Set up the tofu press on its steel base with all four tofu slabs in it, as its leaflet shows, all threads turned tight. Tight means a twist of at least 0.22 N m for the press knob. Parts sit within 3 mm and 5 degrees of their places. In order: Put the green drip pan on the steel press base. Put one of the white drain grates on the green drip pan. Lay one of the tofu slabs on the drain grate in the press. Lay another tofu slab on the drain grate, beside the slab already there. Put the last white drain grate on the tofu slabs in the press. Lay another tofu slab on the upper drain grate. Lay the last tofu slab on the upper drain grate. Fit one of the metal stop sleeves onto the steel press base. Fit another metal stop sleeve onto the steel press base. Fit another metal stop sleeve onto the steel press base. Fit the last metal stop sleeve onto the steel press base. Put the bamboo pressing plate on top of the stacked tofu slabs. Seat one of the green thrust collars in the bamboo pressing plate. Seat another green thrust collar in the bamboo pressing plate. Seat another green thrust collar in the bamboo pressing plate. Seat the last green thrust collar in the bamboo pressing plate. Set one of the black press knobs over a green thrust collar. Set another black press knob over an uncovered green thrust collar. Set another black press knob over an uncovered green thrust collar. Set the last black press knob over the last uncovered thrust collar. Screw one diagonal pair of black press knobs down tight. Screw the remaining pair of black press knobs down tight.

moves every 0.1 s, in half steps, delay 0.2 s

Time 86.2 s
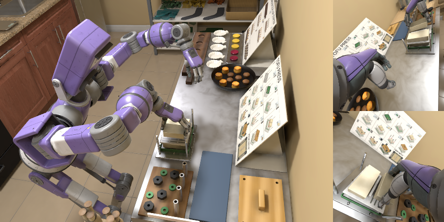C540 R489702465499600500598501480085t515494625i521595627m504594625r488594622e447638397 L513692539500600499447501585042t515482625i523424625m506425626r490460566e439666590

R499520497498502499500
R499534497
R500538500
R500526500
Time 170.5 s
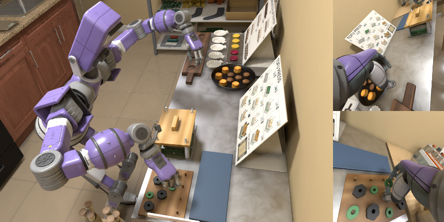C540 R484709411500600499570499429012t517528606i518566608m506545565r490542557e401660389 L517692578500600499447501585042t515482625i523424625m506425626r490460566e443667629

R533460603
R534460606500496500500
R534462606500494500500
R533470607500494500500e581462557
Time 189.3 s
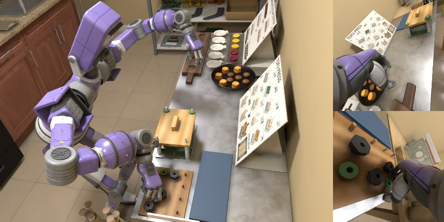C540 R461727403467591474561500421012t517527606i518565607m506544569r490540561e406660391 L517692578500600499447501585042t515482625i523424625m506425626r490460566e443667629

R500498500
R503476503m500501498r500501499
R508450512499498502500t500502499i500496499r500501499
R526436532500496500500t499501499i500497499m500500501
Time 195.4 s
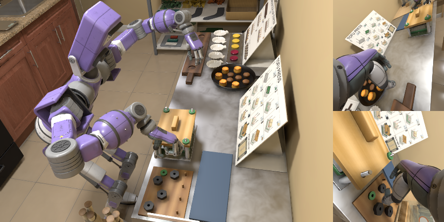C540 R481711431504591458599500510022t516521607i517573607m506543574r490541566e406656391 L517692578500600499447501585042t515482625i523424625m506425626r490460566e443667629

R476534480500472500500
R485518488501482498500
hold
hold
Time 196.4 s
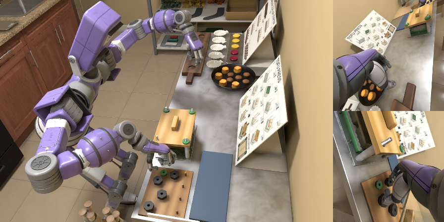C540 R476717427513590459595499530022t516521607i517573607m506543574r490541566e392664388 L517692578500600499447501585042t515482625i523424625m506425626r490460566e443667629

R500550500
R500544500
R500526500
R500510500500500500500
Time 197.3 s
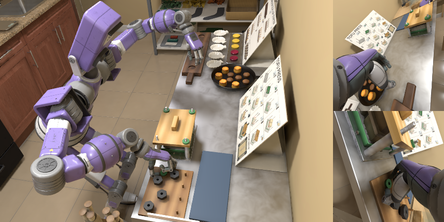C540 R476727427512591460595500530019t517524607i517571607m506543574r490541566e394666388 L517692578500600499447501585042t515482625i523424625m506425626r490460566e443667629

Ri500495500
Rt500501500i500495501
Rt500498500i500500501
Rt500501499i500499499m500500499r500500499
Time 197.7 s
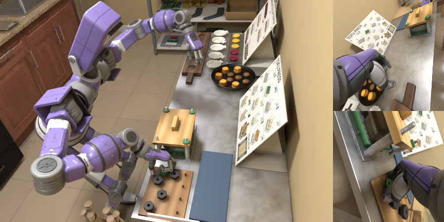C540 R476727427513591460595500530014t517526607i517566608m506543574r490541566e394666388 L517692578500600499447501585042t515482625i523424625m506425626r490460566e443667629

Rt500503498i500498498m500500497r500500497
Rt500503499
Rt500503499i500496499m500500497r500500497
Rt500502500i500497500m500500497r500500497
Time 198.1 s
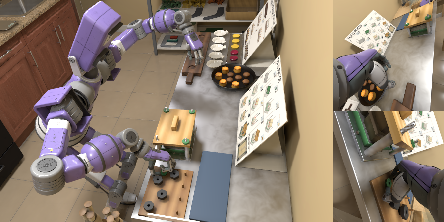C540 R476728427512591460595500530013t517527606i518566606m506543571r490541563e394666388 L517692578500600499447501585042t515482625i523424625m506425626r490460566e443667629

Rt500501500m500500497
Ri500498500m500500497r500501498
hold
R500496500i500497500
R499474502r500500499
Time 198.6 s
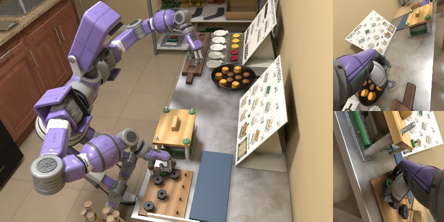C540 R476727427512591460595500530012t517527606i517566607m506543567r490541560e394666388 L517692578500600499447501585042t515482625i523424625m506425626r490460566e443667629

R500446506500504500500t500502499m500501499
R496418520500510500500t500501499m500501500e515466506
R495404535500518500500r500500501e538448513
R492408553499526502500m500500501e564440518
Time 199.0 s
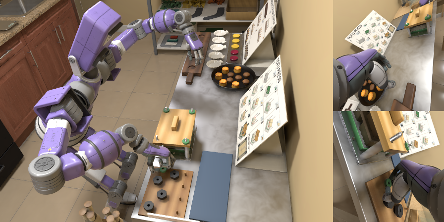C540 R476717429511591460596500527013t517527606i517566608m506544566r490541559e394663388 L517692578500600499447501585042t515482625i523424625m506425626r490460566e443667629

R490418565499534502500e589440530
R488434575499538502500t500502500i501496499e604438542
R488450575500538500500i501496498r500500499e604436558
R489476567498534499500t500503499m500500499
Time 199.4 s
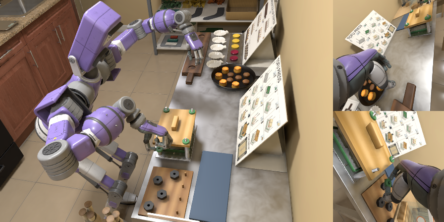C540 R473701441502591458600501505013t517527606i517566608m506544567r490542560e410651394 L517692578500600499447501585042t515482625i523424625m506425626r490460566e443667629

R491498550498526499500i500496498m500500498r500501498
R494506528499514502500
R498504510m500500498
hold
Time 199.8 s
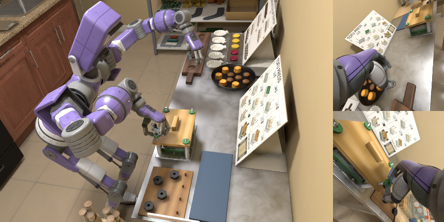C540 R471698451494591458599500487012t517527607i518565607m506544566r490542558e425643404 L517692578500600499447501585042t515482625i523424625m506425626r490460566e443667629

Rt500501499i500498500m500500501
Rm500500502r500499501
hold
Rm500500502r500499502
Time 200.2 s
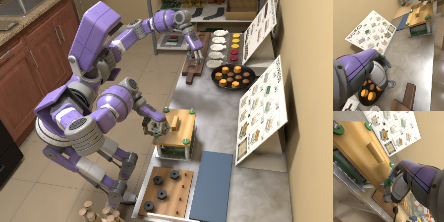C540 R471698452494591458599501486012t517527607i517566608m506544566r490542558e426643404 L517692578500600499447501585042t515482625i523424625m506425626r490460566e443667629

hold
hold
R500504500501502498500
R500508500
R500514500
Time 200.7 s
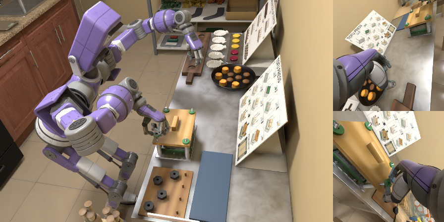C540 R471698452494591458599500486013t517527606i517566608m506544568r490541560e426643404 L517692578500600499447501585042t515482625i523424625m506425626r490460566e443667629

R500514500
hold
R500504500
hold
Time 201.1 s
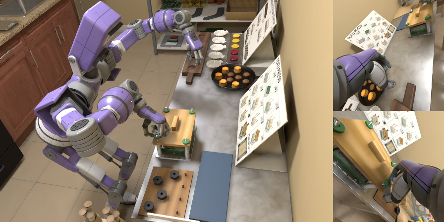C540 R471701452494591458599500485013t517527606i517566608m506544568r490541560e426645404 L517692578500600499447501585042t515482625i523424625m506425626r490460566e443667629

hold
hold
R500510500
R500518500
R500520500
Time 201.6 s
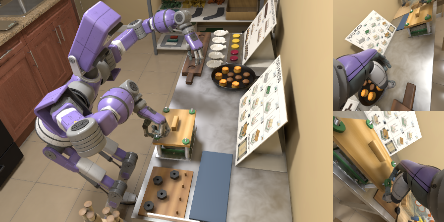C540 R471701452494591458599500485013t517527606i517566608m506544568r490541560e427645404 L517692578500600499447501585042t515482625i523424625m506425626r490460566e443667629

R500514500
hold
hold
hold
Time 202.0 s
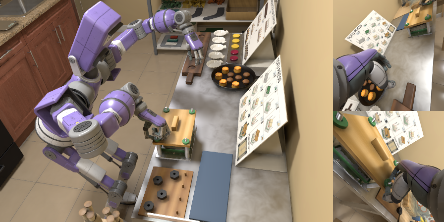C540 R471705452494591458599500485013t517527606i517566608m506544568r490541560e428647404 L517692578500600499447501585042t515482625i523424625m506425626r490460566e443667629

R501502498i500498499
Rt500500501i500499500
Rt500499500i500501500
Rt500498500i500502500
Rt500497499i500503500
R500500500t499497500i499503500
R500488500t499493500i499508500m500500502r500499502
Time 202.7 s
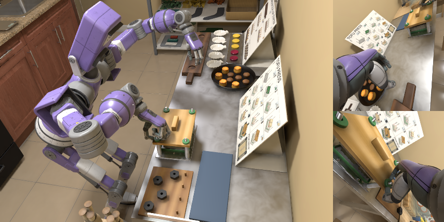C540 R471705451494591458599500486016t517525606i517567607m506544568r490541560e427647404 L517692578500600499447501585042t515482625i523424625m506425626r490460566e443667629

R500474500t500496500i499509500m500499504r500499504
R500466500t500498500i500504500m500499505r500499504
R500466500m500500504r500500503
R500480500r500500502
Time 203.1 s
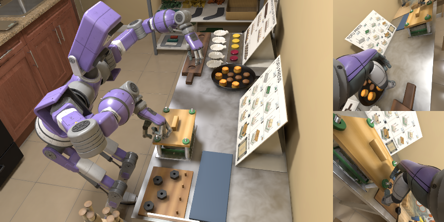C540 R471700451494591459599500486025t517520606i516576607m506543572r490540564e426645404 L517692578500600499447501585042t515482625i523424625m506425626r490460566e443667629

R500492500i500499500
hold
hold
hold
Rt500498504i500503506m500500505
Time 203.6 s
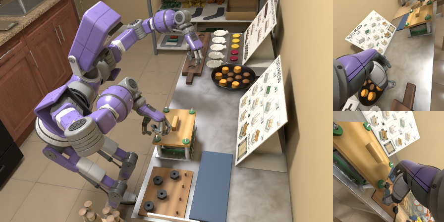C540 R471698451494591458599500486024t516520606i517574608m506544574r490540566e426644404 L517692578500600499447501585042t515482625i523424625m506425626r490460566e443667629

Rt502490513i501513515m499501521
Rt501479517i502524516m498522542
Rt497473512i504526509m499555544
Rt498478503i505514502m501553527
Rt498489499i505503500m502539507
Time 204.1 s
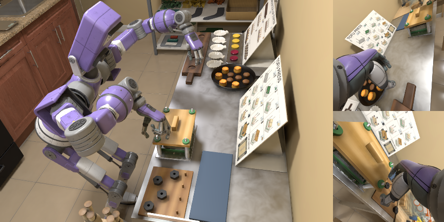C540 R471698451494591458599500485068t517500624i519599625m504566618r490540566e426644404 L517692578500600499447501585042t515482625i523424625m506425626r490460566e443667629

Rt500496499i503502500m501517500
hold
Rt500499500
hold
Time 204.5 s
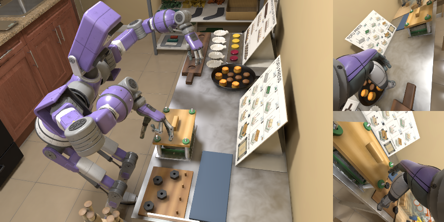C540 R471698451494591458599500485096t515488623i523606624m506606626r490540566e426644404 L517692578500600499447501585042t515482625i523424625m506425626r490460566e443667629

R501500498t500508501i500494501m500497499
R501496486503498499500t500512501i500488501m500491499
R501492470507498498500t500512501i500486501m500488500
R502494456511496498500t500512500i500488500m500487500
R503500443513496499500t500513500i500489500m500487500
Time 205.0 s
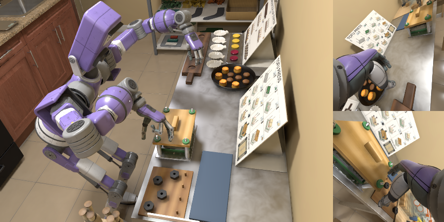C540 R471697449495592460599500486082t515499624i523594626m506598625r490540566e422645401 L517692578500600499447501585042t515482625i523424625m506425626r490460566e443667629

R504510435516494498500t500513500i500489500m500488500
R503518431516494498500t500511500i501490500m500488500e408546460
R504524429516494498500t500504500i500495500m500495500e411546470
R505526431518496498500t500502500i500496500m500495500e417546476
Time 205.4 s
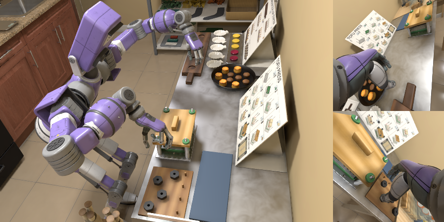C540 R472699436497595470600500490052t515514624i523580626m506582625r490540566e404654391 L517692578500600499447501585042t515482625i523424625m506425626r490460566e443667629

R505528433518496498500i500498500m500499500e423544483
R503528432516494498500t500505500i500496500m500497500r500500498
R503528432516494498500t500501500i500499500m501500500r500500501
R503528431516496498500t500505500i500498500m500497500r500500499
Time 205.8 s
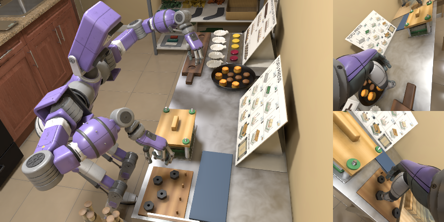C540 R473704423499598482600500494045t515517624i524576626m506578625r490540565e388663388 L517692578500600499447501585042t515482625i523424625m506425626r490460566e443667629

R504528435515496499500t500499500i500501500m500499500r500500501
R504526439515496499500
R504522450513496499500i500502500
R504518457511496498500
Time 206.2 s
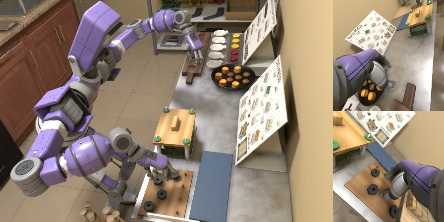C540 R474710409500600494600500497042t515518624i524575626m506576625r490540566e379668387 L517692578500600499447501585042t515482625i523424625m506425626r490460566e443667629

R502514468507498498500
R501508477504498500500
R500504489
hold
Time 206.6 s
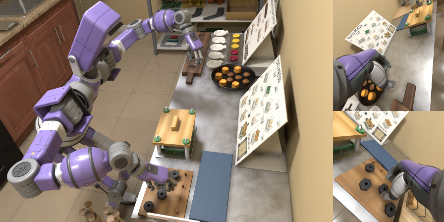C540 R474713402500600500600500500044t515517624i524576626m506576625r490540566e377669388 L517692578500600499447501585042t515482625i523424625m506425626r490460566e443667629

hold
R500500500
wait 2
R502516501
R502532501
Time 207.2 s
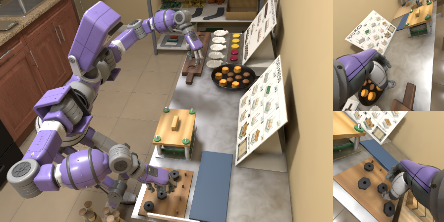C540 R474714402500600500600500500044t515517624i524576626m506576625r490540566e376669388 L517692578500600499447501585042t515482625i523424625m506425626r490460566e443667629

R502538501
R500534500t500503500i500497500m500498500
R500522500499500502500t500505500i500494500m500496500
R500512500t500505500m500496500
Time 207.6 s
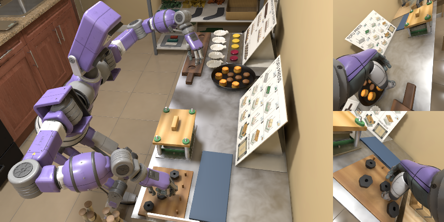C540 R475720402500600500600500500043t515518624i524576626m506576625r490540566e377670388 L517692578500600499447501585042t515482625i523424625m506425626r490460566e443667629

R500506500500500500500t500505500i500494500m500496500
Rt500504500i500494500m500496500
Rt500501500i500494500m500496500
Rt500499500i500500499m500496501
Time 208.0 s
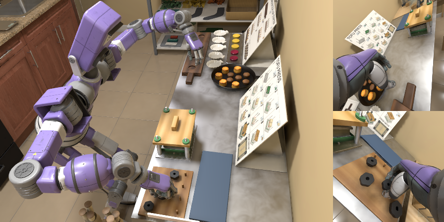C540 R475722402500600500600500500032t515523625i524569626m506570625r490540566e377670388 L517692578500600499447501585042t515482625i523424625m506425626r490460566e443667629

Rm500495500
Rt500504499i500496499m500500499
Rt501510498i499493499m500498498r500500499
Rt501511498r500500497
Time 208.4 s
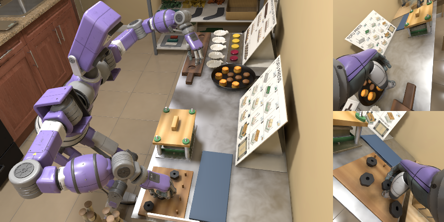C540 R475722402500600500600500500032t515521625i524568625m506567626r490540566e377670388 L517692578500600499447501585042t515482625i523424625m506425626r490460566e443667629

Rt501511498i499494499m500496499
Rt501512498i499493499r500500497
R500496500r500500497
R503474508m500496499
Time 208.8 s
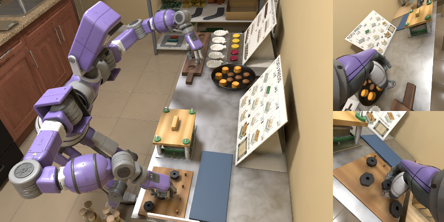C540 R475722402500600500600500500030t515523624i524567626m506568625r490540563e377670388 L517692578500600499447501585042t515482625i523424625m506425626r490460566e443667629

R507450520i499492498r500500497
R519438546t501512498
R528438571m500495498r500501497
R535444587t501513497e564466501 Le500502500
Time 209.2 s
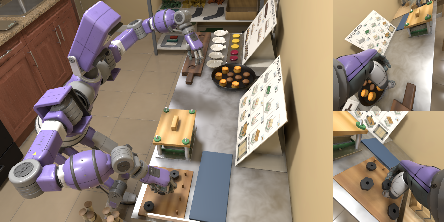C540 R476714407500600500600500500029t515523624i524567626m506568625r490540559e380668387 L517692578500600499447501585042t515482625i523424625m506425626r490460566e443667629

R537448594t502514497i499491498m500494498e573460505
R537448594t502515496r500501499e575454510
R538448596
R537448594r500501499
